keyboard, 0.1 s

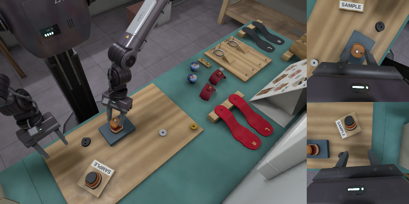R -325 652 272, 25 93 -25, -71 0 -71, 60. L -143 706 415, -16 93 -33, -90 0 43, 46. Base. Camera 796, 2 81 59, 100 -2 0

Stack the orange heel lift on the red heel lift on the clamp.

L> d1 f3 x10
